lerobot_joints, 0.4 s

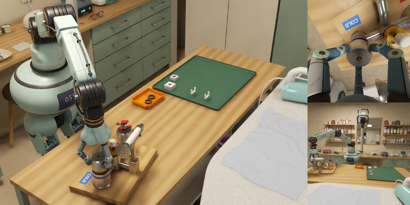R joints 30 56 56 2 65 -79, 576 -328 127, 0 0 -100, 67 75 0, 52, tips 0 -33 146, 30 18 146, -29 16 146. Torso joints 317. Base. Camera 1333 -1034 996, -50 67 -54, 81 59 -2
{"j1.pos": 29.5, "j2.pos": 55.7, "j3.pos": 55.9, "j4.pos": 2.5, "j5.pos": 64.6, "j6.pos": -78.7, "grip.pos": 37, "thumb_x.pos": 0.0, "thumb_y.pos": -33.0, "thumb_z.pos": 146.3, "index_x.pos": 30.5, "index_y.pos": 18.1, "index_z.pos": 146.0, "middle_x.pos": -29.2, "middle_y.pos": 16.5, "middle_z.pos": 146.1, "t1.pos": 317.0, "forward.pos": 0.0, "left.pos": 0.0, "turn_left.pos": 0.0}

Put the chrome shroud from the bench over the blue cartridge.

{"j1.pos": 29.5, "j2.pos": 56.1, "j3.pos": 56.0, "j4.pos": 2.5, "j5.pos": 64.1, "j6.pos": -78.7, "grip.pos": 26, "thumb_x.pos": 0.0, "thumb_y.pos": -22.0, "thumb_z.pos": 142.8, "index_x.pos": 16.8, "index_y.pos": 10.5, "index_z.pos": 141.9, "middle_x.pos": -16.1, "middle_y.pos": 9.4, "middle_z.pos": 141.7, "t1.pos": 317.0, "forward.pos": 0.0, "left.pos": -0.1, "turn_left.pos": 0.0}
